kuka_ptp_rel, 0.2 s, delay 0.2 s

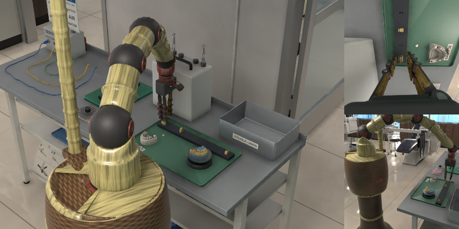R joints -50 58 21 55 -1 47 -64, 518 569 79, 0 -2 -100, -91 -41 1, 32. Torso joints 418. Base. Camera -417 -1182 1355, 41 74 -54, 88 -48 0

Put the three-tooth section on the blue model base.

PTP_REL {A1 -0.06, A2 0.30, A3 -0.13, A4 -0.31, A5 -0.01, A6 0.16, A7 0.07}
GRIP(32.6)
